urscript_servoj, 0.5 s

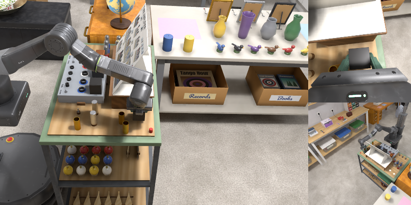R joints 14 68 34 30 86 -107, 746 -114 69, 1 51 -86, 100 -2 0, 56. Torso joints 429. Base. Camera 713 -1134 1068, 7 73 -68, 100 -3 7
servoj([0.2412, 1.1838, 0.5921, 0.5171, 1.5007, -1.8679])
rq_move(126)
set_torso([0.429])
set_base([0.000, 0.000, 0.0000])

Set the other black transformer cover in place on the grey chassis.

servoj([0.2740, 1.0694, 0.4989, 0.5176, 1.6885, -1.7781])
rq_move(159)
